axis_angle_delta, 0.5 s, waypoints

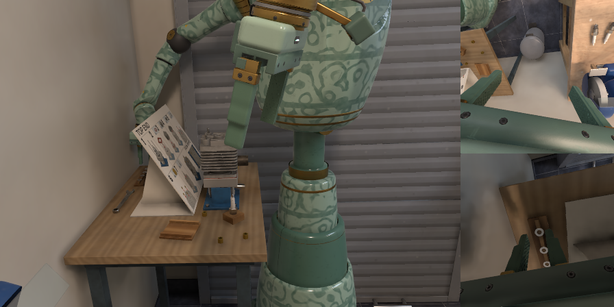R 326 -555 46, 7 -5 -100, -81 58 -8, 27. L 545 389 387, 13 -23 -96, 87 50 0, 110. Base. Camera 814 712 485, -55 -78 -31, -81 59 -4

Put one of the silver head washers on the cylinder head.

right position: -0.1 0.2 -2.2; rotation: 0.35 -0.12 -0.93 0.8
left position: 0.0 0.0 0.0
base: 0.0 0.0 0.0
